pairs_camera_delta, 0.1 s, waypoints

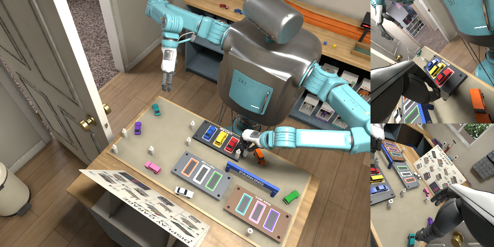R -60 -176 1119, -2 59 81, -21 79 -58, 80, tips 15 0 124, 21 94 125, 4 94 125. L 252 98 1100, -3 59 81, 77 53 -35, 0, tips 15 -36 124, 16 -56 125, 6 -44 67. Base. Camera 1910, 2 -59 -81

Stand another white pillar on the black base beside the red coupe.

R: position x=-1 y=+0 z=+0 rotation rx=-0.4 ry=+0.3 rz=+0.2 grip=+1 thumb thumb_x=+0 thumb_y=+0 thumb_z=+0 index index_x=+0 index_y=-1 index_z=+0 middle middle_x=+0 middle_y=+0 middle_z=+0 | L: position x=+16 y=-61 z=+42 rotation rx=+0.6 ry=+11.9 rz=+17.6 grip=+1 thumb thumb_x=+0 thumb_y=-5 thumb_z=-1 index index_x=+0 index_y=+3 index_z=-1 middle middle_x=+0 middle_y=-1 middle_z=-1 | base forward=+0 left=+0 turn_left=+0.0
